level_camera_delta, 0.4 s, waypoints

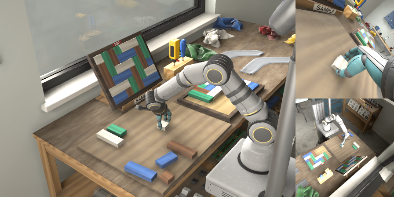R 37 931 1307, 0 100 0, 49 0 87, 38, tips 13 14 105, 17 66 105, 4 65 105. Base. Camera 959, -2 52 85, 100 3 0

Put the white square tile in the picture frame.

R500486501500500500483t501514498i500491499m500494499 B500500500
